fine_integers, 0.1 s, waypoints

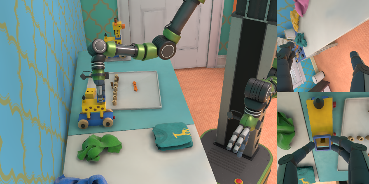R 604 -453 154, 1 -1 -100, -75 -67 0, 35, tips 0 -27 145, 12 26 146, -12 26 146. L 600 221 178, 75 0 -66, -66 0 -75, 126, tips 0 75 145, 12 -74 147, -12 -74 147. Base. Camera 1478 479 1029, -65 -52 -56, -61 79 -4
60448,-45321,15439,28651,-12848,218,3543,0,-2695,14479,1152,2562,14636,-1151,2554,14638,59980,22100,17791,-17192,17215,-7730,12610,0,7518,14543,1151,-7408,14653,-1152,-7408,14653,0,0,0

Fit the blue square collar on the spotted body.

60432,-45326,15275,28684,-12784,320,2062,0,-1884,14260,1151,1933,14488,-1152,1924,14489,59968,22122,17784,-17193,17214,-7735,12610,0,7520,14542,1151,-7410,14652,-1152,-7410,14652,19,-2,3
